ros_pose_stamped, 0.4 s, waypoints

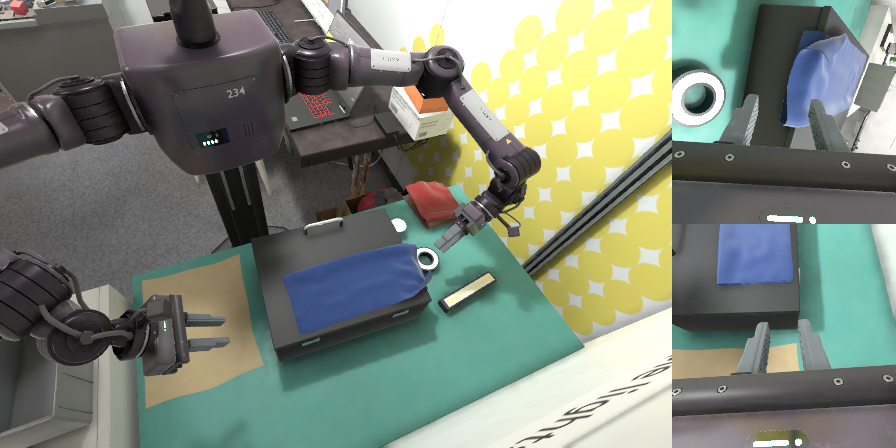R 506 -143 254, 6 70 -71, 100 -9 0, 28. L 485 409 144, 10 -79 -60, 7 -60 80, 50. Base. Camera 743 -65 848, -50 30 -82, 44 90 6
right_pose: {position: {x: 0.5056, y: -0.1427, z: 0.2536}, orientation: {x: -0.680, y: -0.625, z: -0.282, w: 0.257}}
right_gripper: {position: 0.0282}
left_pose: {position: {x: 0.4848, y: 0.4092, z: 0.1439}, orientation: {x: 0.893, y: 0.056, z: 0.029, w: 0.446}}
left_gripper: {position: 0.0502}
base: {forward: 0.0000, left: 0.0000, turn_left: 0.000}

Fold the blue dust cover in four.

right_pose: {position: {x: 0.5057, y: -0.1428, z: 0.2534}, orientation: {x: -0.680, y: -0.625, z: -0.283, w: 0.258}}
left_pose: {position: {x: 0.4872, y: 0.3933, z: 0.1180}, orientation: {x: 0.786, y: 0.057, z: 0.045, w: 0.614}}
left_gripper: {position: 0.0532}
base: {forward: -0.0002, left: 0.0002, turn_left: 0.000}
